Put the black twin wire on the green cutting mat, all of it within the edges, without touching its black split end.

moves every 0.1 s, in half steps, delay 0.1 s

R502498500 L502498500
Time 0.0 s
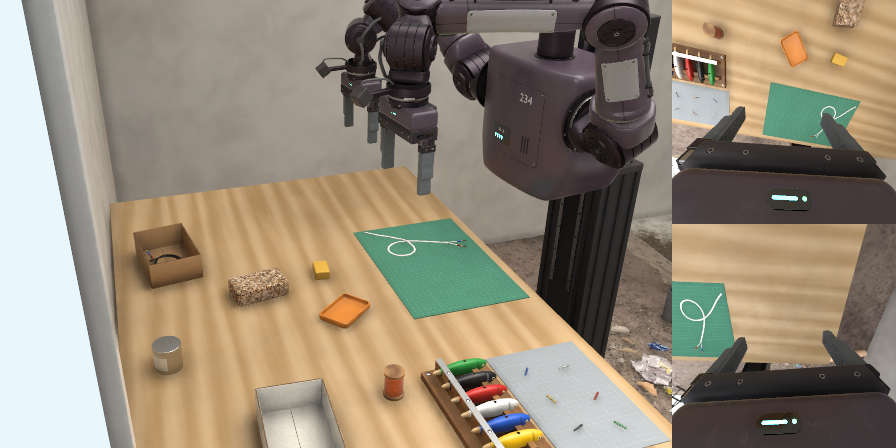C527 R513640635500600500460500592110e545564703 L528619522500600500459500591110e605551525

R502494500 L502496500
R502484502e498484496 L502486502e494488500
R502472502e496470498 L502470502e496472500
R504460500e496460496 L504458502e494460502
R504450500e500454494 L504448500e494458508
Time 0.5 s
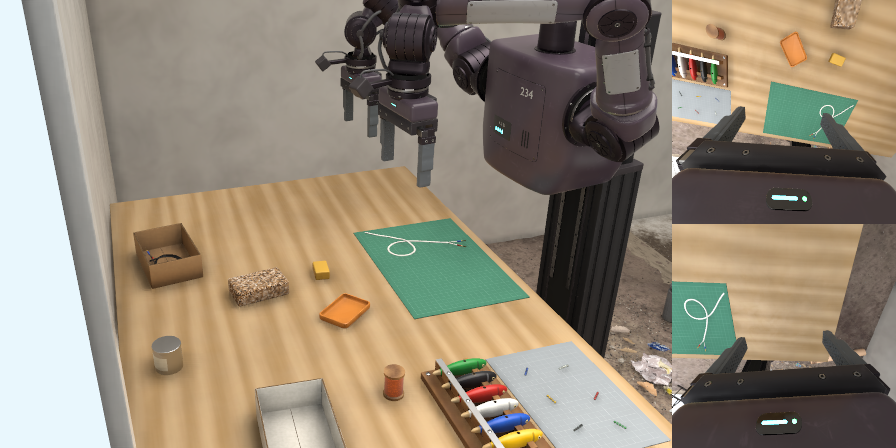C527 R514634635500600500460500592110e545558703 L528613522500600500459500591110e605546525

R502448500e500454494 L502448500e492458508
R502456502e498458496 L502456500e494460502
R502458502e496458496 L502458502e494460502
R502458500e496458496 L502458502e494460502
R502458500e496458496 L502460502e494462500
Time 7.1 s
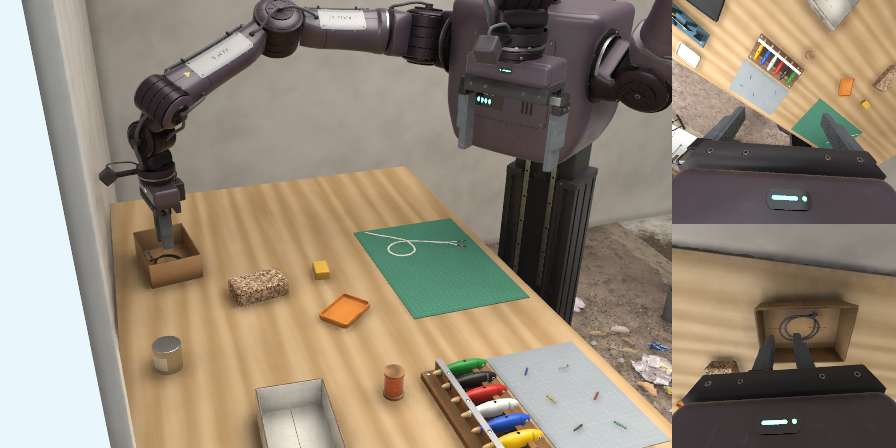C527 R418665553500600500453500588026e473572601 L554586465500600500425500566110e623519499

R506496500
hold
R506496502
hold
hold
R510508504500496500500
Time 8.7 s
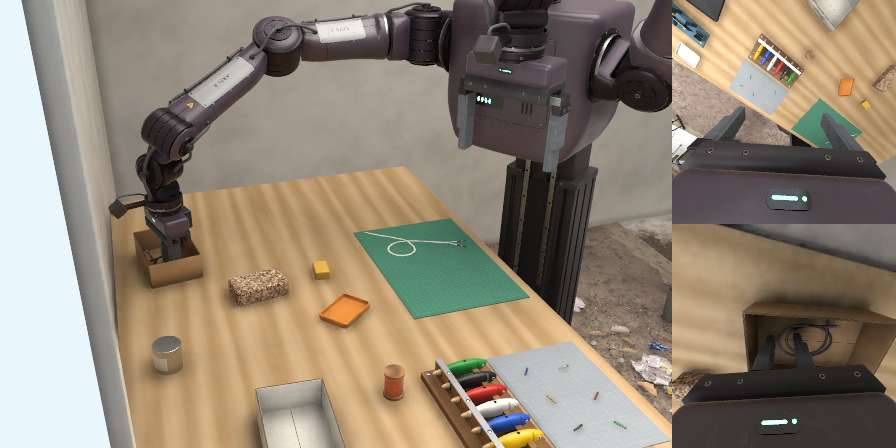C527 R420681554500600500444500583026e473581599 L554586465500600500425500566110e623519499

hold
hold
R504500502
R504504500
R504508500
R504498500
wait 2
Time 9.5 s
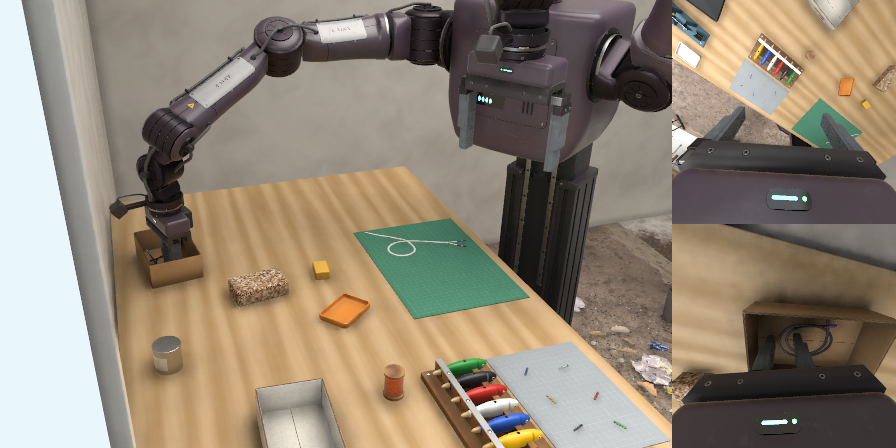C527 R420681554500600500444500583026e473581599 L554586465500600500425500566110e623519499

hold
hold
hold
R504498502498502500500
R504498502498502500474
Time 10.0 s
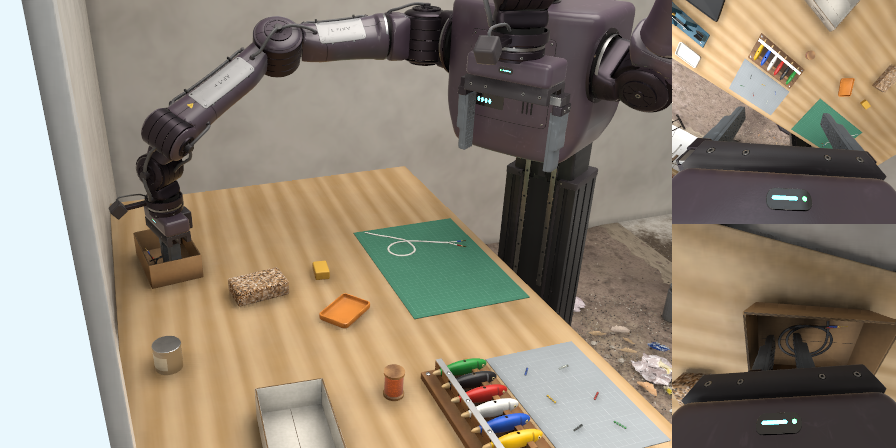C527 R420681554500600500444500583026e473581599 L554586465500600500425500566110e623519499

hold
hold
hold
hold
hold
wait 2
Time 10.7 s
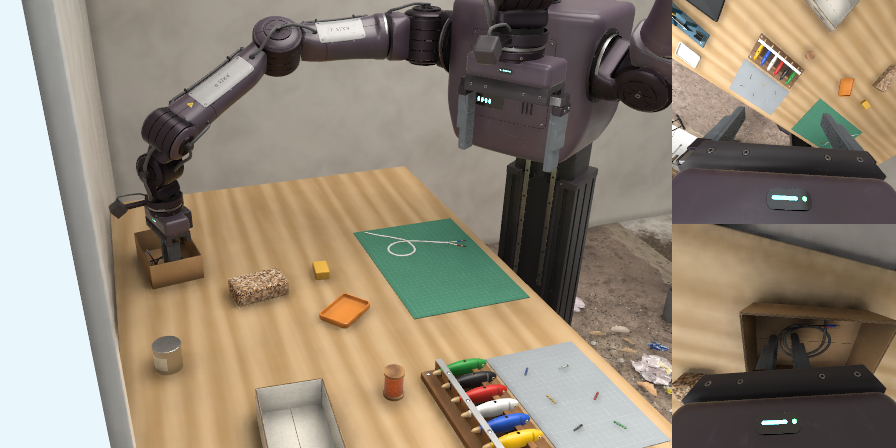C527 R420681554500600500445500583011e472581600 L554586465500600500425500566110e623519499

hold
hold
R504494500
R504480500
R502460502
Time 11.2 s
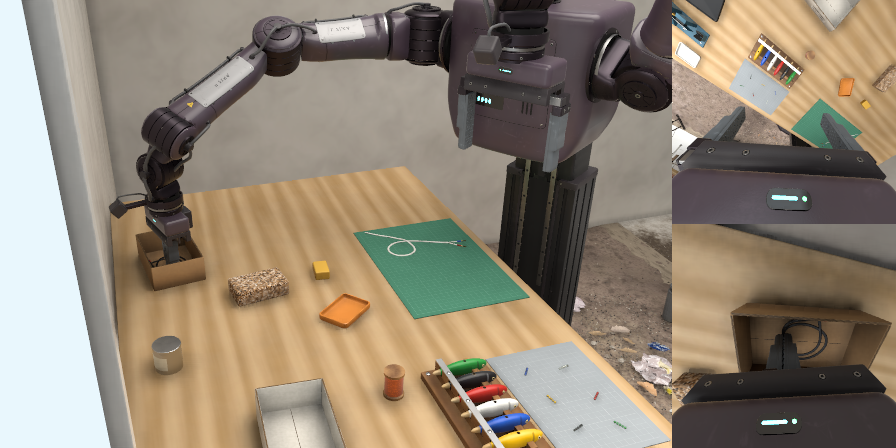C527 R420681554500600500445501583001e472581600 L554586465500600500425500566110e623519499

R502438502
R504422502
R504410502
R504404502
R504406502
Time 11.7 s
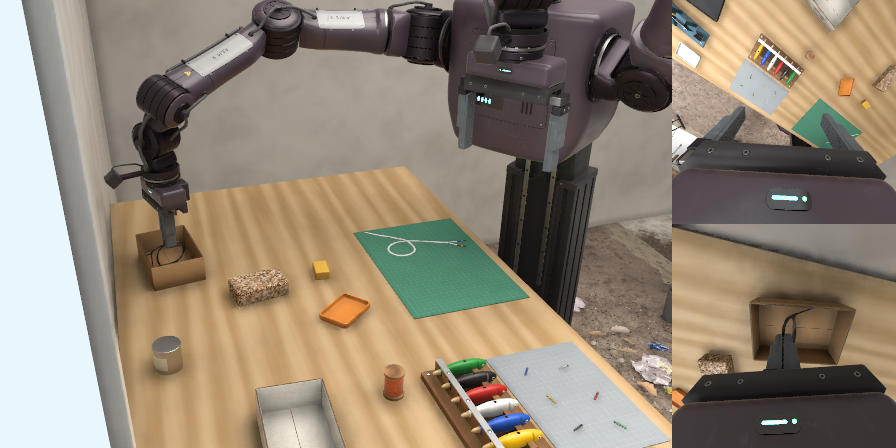C527 R419663554500600499445501583001e472572604 L554586465500600500425500566110e623519499

R506414500e510456490
R506430500e510464488
R504448502
R504472502
hold
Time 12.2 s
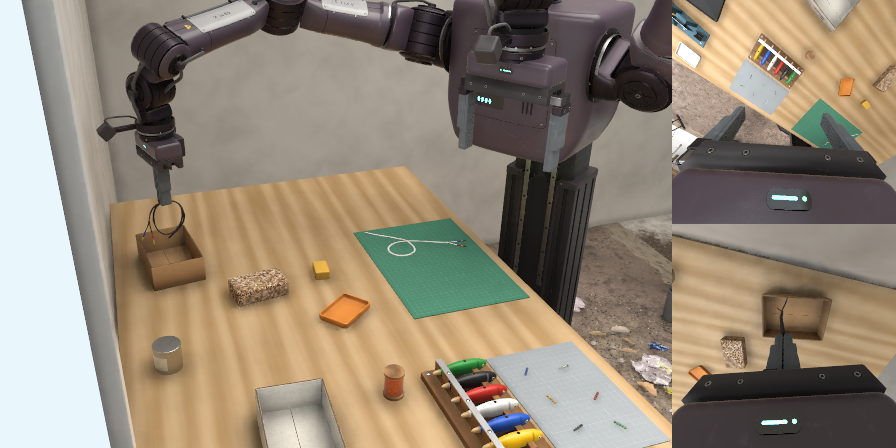C527 R420642554500600499445501584001e474562605 L554586465500600500425500566110e623519499

hold
hold
R504498502
hold
hold
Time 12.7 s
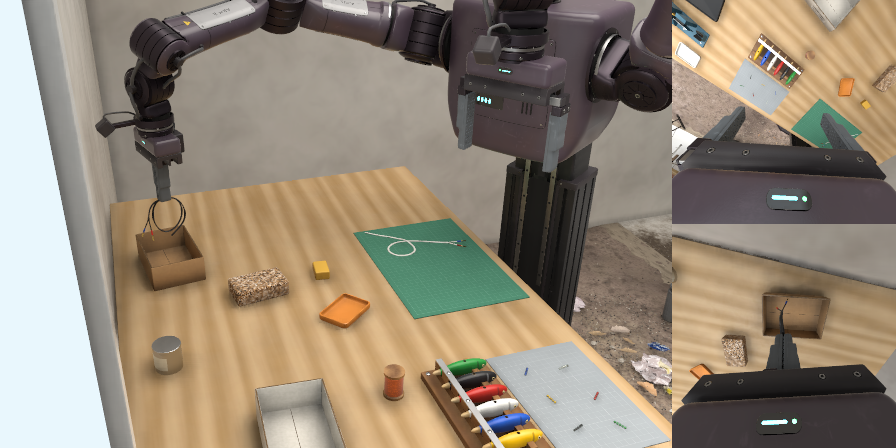C527 R420642554500600500445501583001e474562605 L554586465500600500425500566110e623519499

R504498502
hold
hold
hold
hold
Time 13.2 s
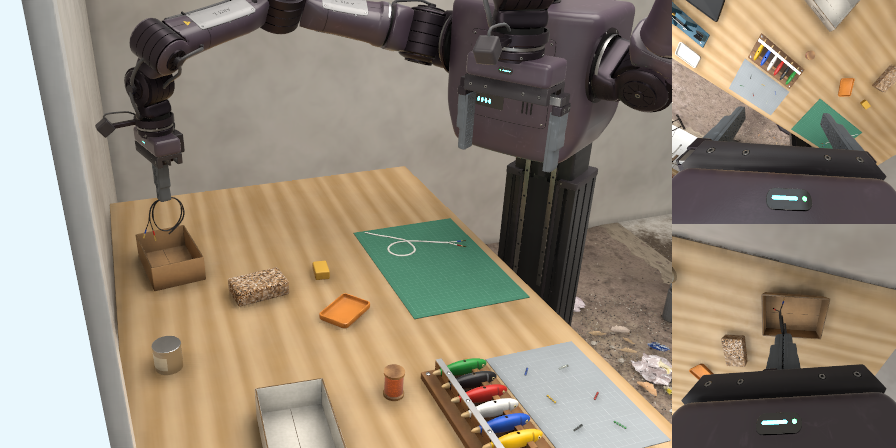C527 R420642554500600500445501583001e474562605 L554586465500600500425500566110e623519499

hold
hold
hold
hold
hold
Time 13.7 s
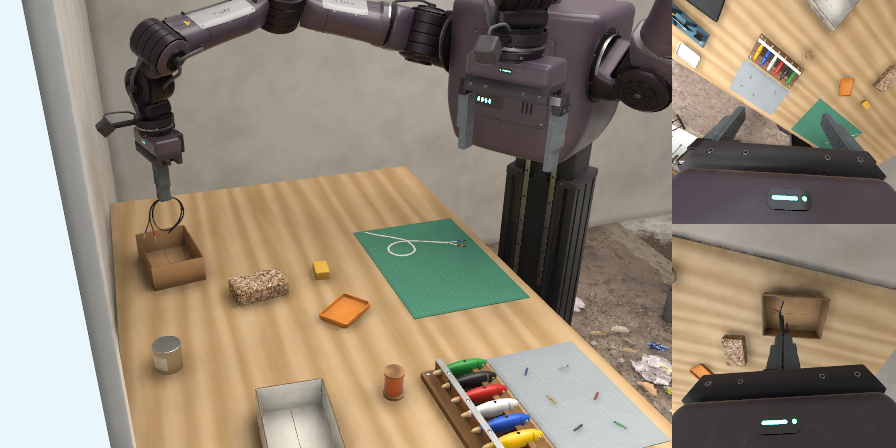C527 R420642554500600500445501583001e474562605 L554586465500600500425500566110e623519499

hold
hold
hold
hold
hold
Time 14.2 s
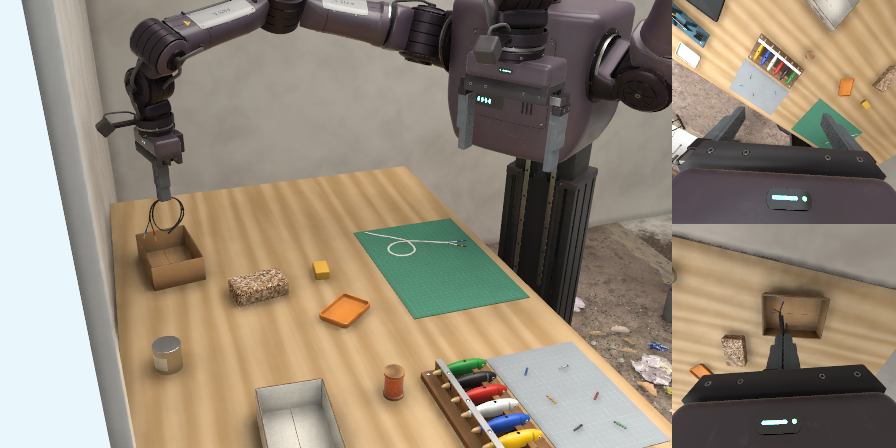C527 R420642554500600500445501583001e474562605 L554586465500600500425500566110e623519499

hold
hold
hold
hold
R524498500500492500500
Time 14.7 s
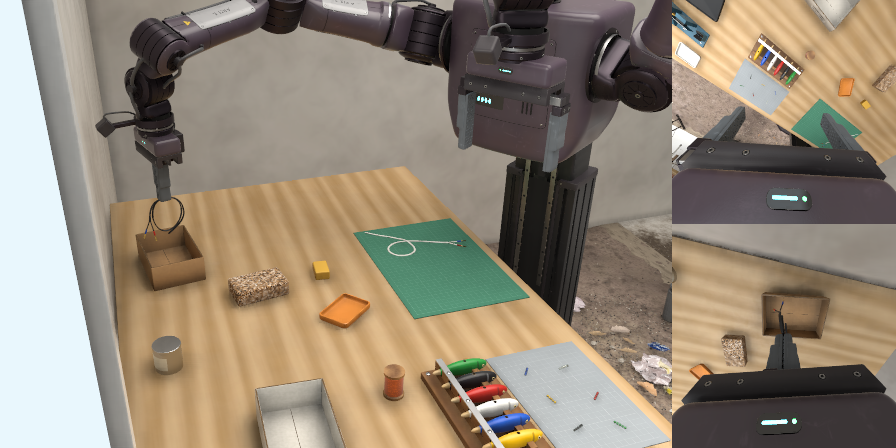C527 R420642554500600500445501583001e474562605 L554586465500600500425500566110e623519499

R546500496500486502500
R562500495500482502500
R574500493500480500500
R588502491500478500500e504482530
R598504489500476500500e504482526
